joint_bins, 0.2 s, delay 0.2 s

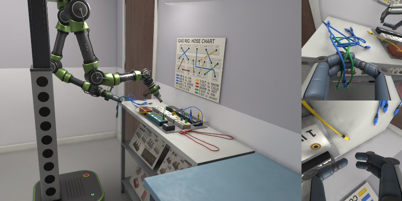R joints -7 8 88 -19 -67 -60, 655 -139 934, 62 41 -66, -5 87 50, 16, tips 0 -17 129, 12 16 130, -12 16 131. L joints -26 -26 94 114 -26 -6, 427 39 890, 90 -17 -40, -10 -98 19, 0, tips 0 4 129, 12 -2 131, -12 -3 130. Torso joints 744. Base. Camera -108 -1627 1334, 41 88 -24, 91 -41 3

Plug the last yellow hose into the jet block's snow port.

125 133 110 119 141 127 33 128 128 128 128 128 128 128 128 128 128 128 128 128 128 128 0 128 128 128 128 128 128 128 128 128 128 128 128 128
